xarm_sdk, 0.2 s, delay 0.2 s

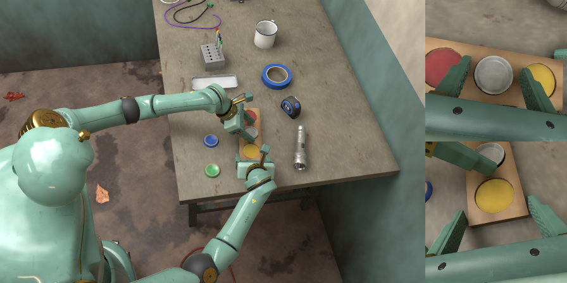R 690 117 20, 26 74 -62, 94 -33 1, 84. L 723 215 35, 61 -25 -75, -37 -93 1, 67. Camera 312 -430 1142, 21 49 -85, 94 -33 4
right.set_servo_cartesian([689.7, 117.3, 20.2, 179.4, -51.4, 71.3])
right.set_gripper_position(652)
left.set_servo_cartesian([723.4, 214.8, 34.6, 179.4, -41.2, -21.5])
left.set_gripper_position(518)

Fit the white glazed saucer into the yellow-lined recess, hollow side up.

right.set_servo_cartesian([690.2, 117.3, 18.4, 179.4, -51.4, 71.3])
right.set_gripper_position(541)
left.set_servo_cartesian([723.0, 214.8, 32.9, 179.4, -41.2, -21.5])
